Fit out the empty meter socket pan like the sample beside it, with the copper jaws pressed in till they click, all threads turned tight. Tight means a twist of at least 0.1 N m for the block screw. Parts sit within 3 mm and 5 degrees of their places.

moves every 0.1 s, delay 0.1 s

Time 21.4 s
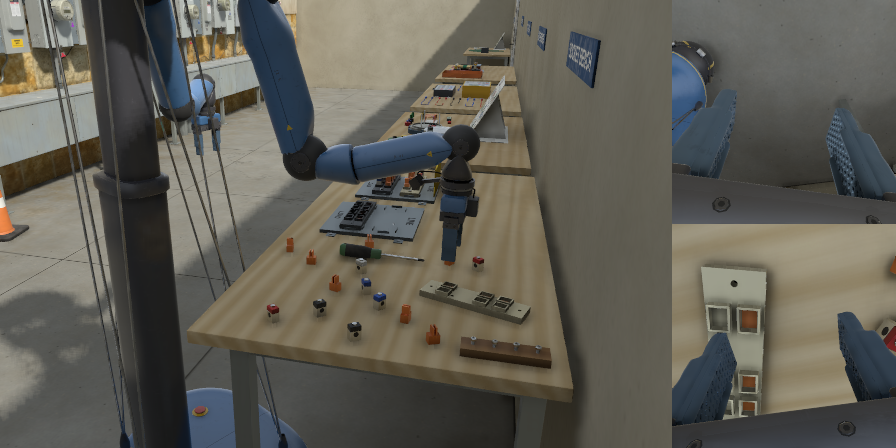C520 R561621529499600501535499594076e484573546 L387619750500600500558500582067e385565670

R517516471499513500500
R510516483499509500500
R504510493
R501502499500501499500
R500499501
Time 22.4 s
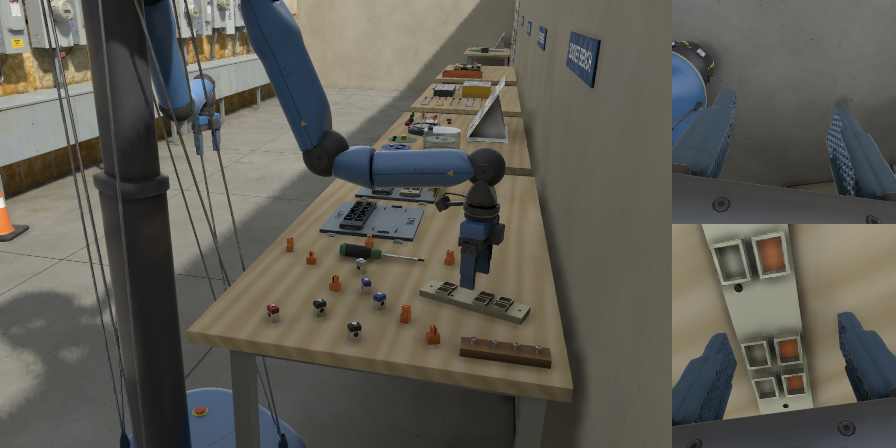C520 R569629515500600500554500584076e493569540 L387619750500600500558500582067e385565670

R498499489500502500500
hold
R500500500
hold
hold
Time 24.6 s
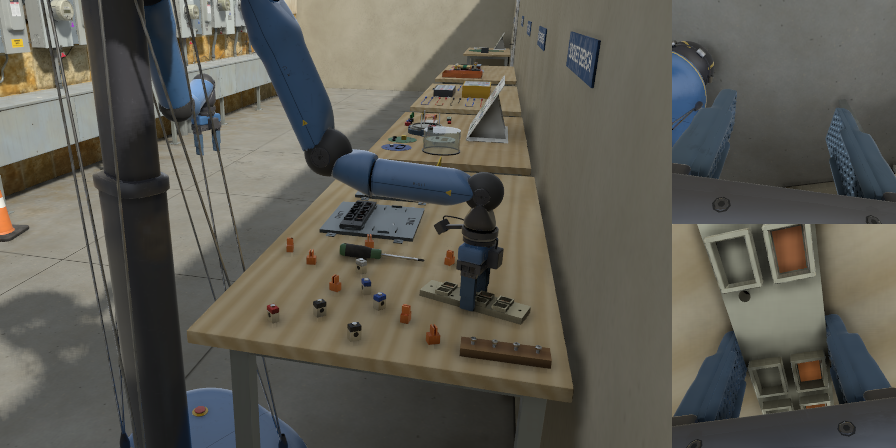C520 R569640511500600499556500583058e495569539 L387619750500600500558500582067e385565670

hold
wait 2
R499488500
R499477504500498500500
R496475519500492500500
R490479535500485500500
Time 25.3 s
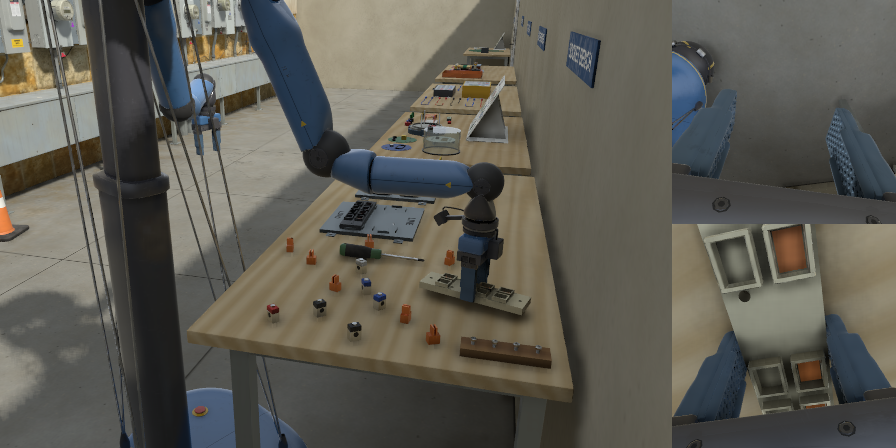C520 R568634513500600499554500584058e493569539 L388619750500600500558500582067e385565670

R486485546500480500500
R486490550500477500500
R486494552500476500500
R486496552501476500500
R486497551501476501500
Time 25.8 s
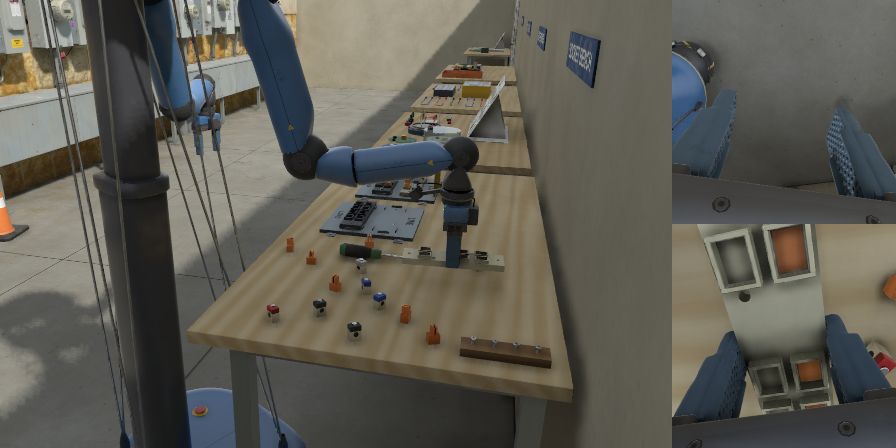C520 R562628536500600499521501598058e483573548 L387619750500600500558500582067e385565670

R486498552501475501500
R486498552500475500500
R485498552500476500500
R486499552501476500500
R486499553501476500500
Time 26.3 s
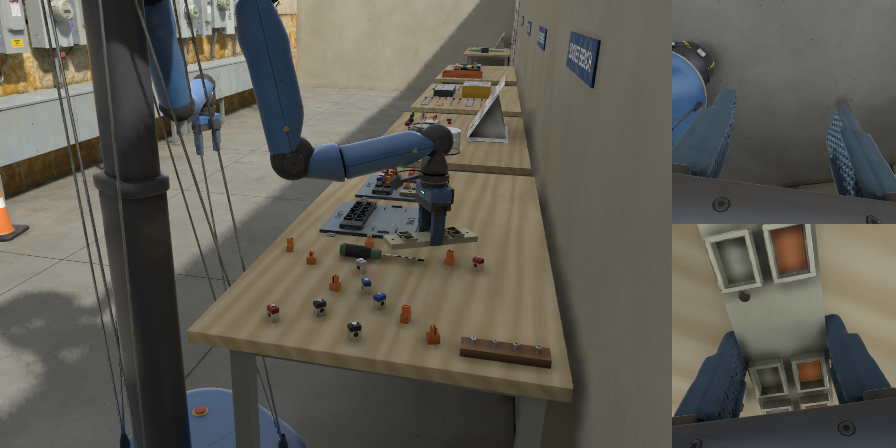C520 R553627567500600499470501595058e475575554 L387619750500600500558500582067e385565670

R486499552501476500500
R486500552501476500500
R486500553500476500500
R486500553500476500500
R486500553501476500500
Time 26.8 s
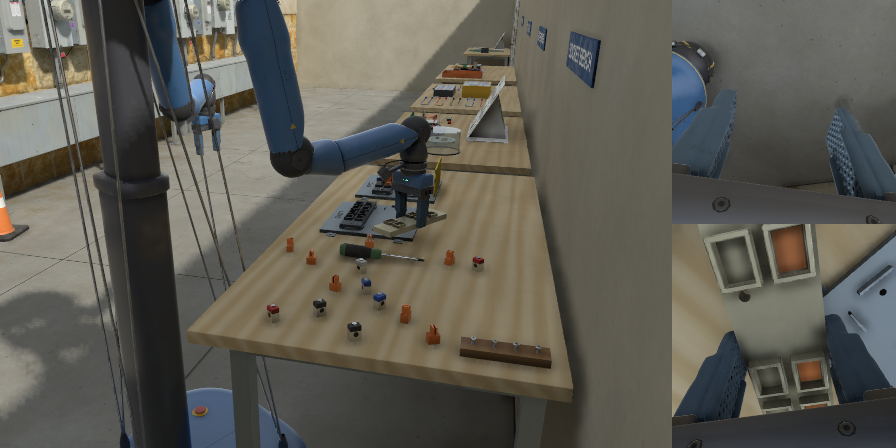C520 R545627596500600499430501572058e474575558 L387619750500600500558500582067e385565670

R486500552501476500500
R486500552501476500500
R487501552501476500500
R488502547500480500500
R490504540500485500500
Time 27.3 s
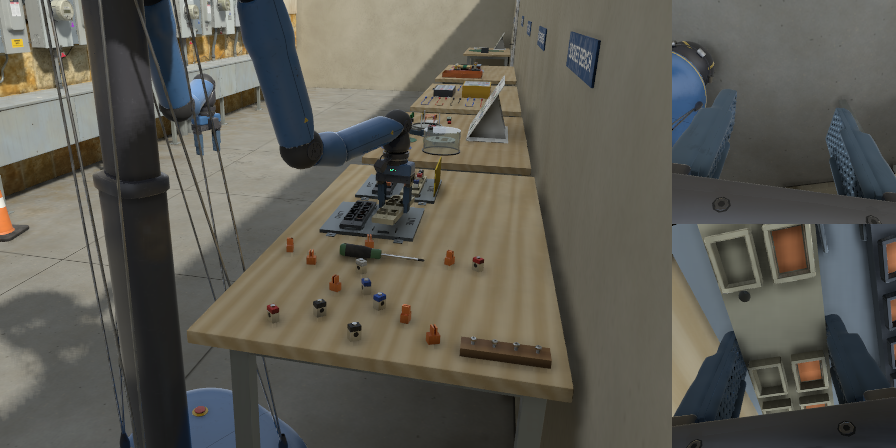C520 R538628625501600500406501534058e479573568 L387619750500600500558500582067e385565670

R494509525501492500500
R497513511
R499508502
R500501499500500500500
hold
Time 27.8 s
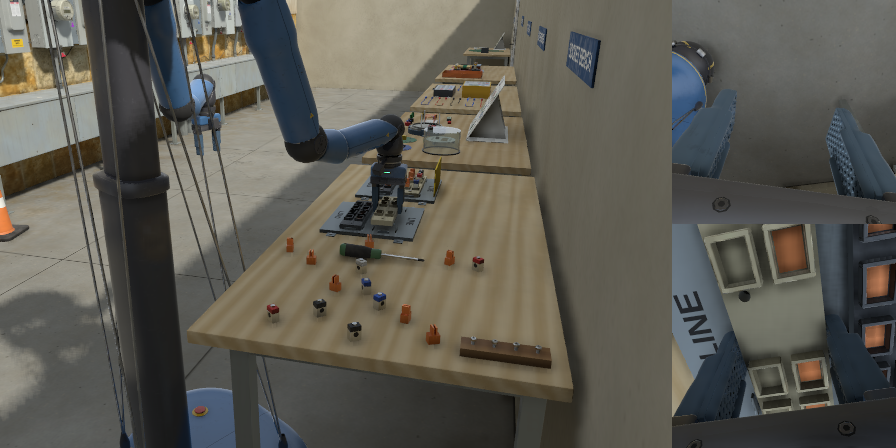C520 R535633634501600500403501524058e481571575 L387619750500600500558500582067e385565670

R500499500
R501499501
R505500504500501500500
R509502506
R507503504500501501500
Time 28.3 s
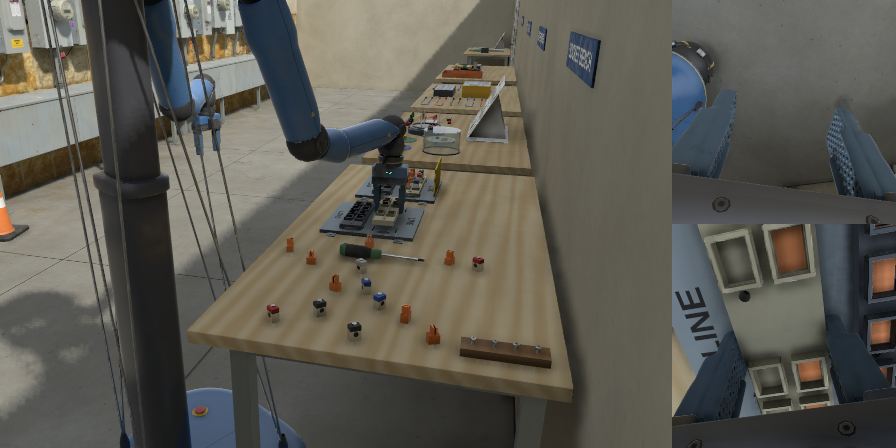C520 R537634635501600500403501525058e482570575 L387619750500600500558500582067e385565670

R503503501
R500504500
R500504500
R499504499
R499506499
